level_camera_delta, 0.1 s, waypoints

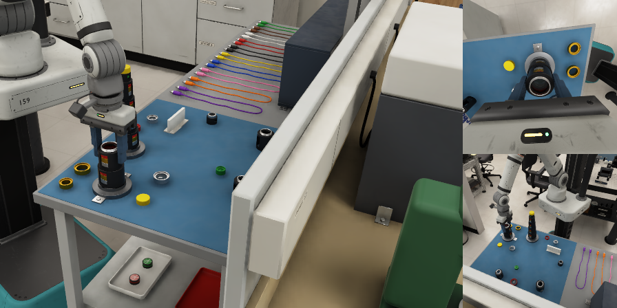R -230 638 1012, 0 100 0, -92 0 39, 51. Base. Camera 732, 3 52 85, 100 -6 0

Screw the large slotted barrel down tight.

R500500499500511500489 B500500500
